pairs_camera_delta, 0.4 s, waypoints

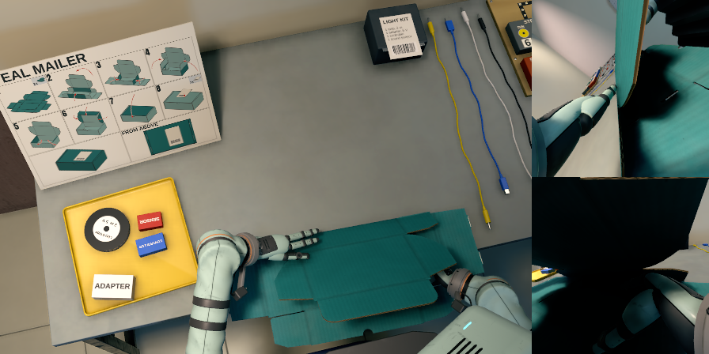R 279 203 1343, -83 31 47, -22 -94 24, 81, tips 13 -11 103, 18 89 104, 3 91 105. L 33 162 1342, 17 28 95, -90 43 4, 22, tips 48 -87 61, 22 -118 84, 4 -126 89. Base. Camera 2143, 0 -35 -94

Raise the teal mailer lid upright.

R: position x=+0 y=+7 z=+10 rotation rx=-1.9 ry=+0.9 rz=-0.3 grip=-7 thumb thumb_x=-7 thumb_y=+8 thumb_z=+1 index index_x=+0 index_y=+0 index_z=+0 middle middle_x=-9 middle_y=-23 middle_z=+1 | L: position x=+1 y=+14 z=+29 rotation rx=-0.1 ry=-0.4 rz=+0.3 grip=+1 thumb thumb_x=+1 thumb_y=+1 thumb_z=+2 index index_x=+0 index_y=-2 index_z=-3 middle middle_x=+0 middle_y=-2 middle_z=-3 | base forward=+0 left=+0 turn_left=+0.0
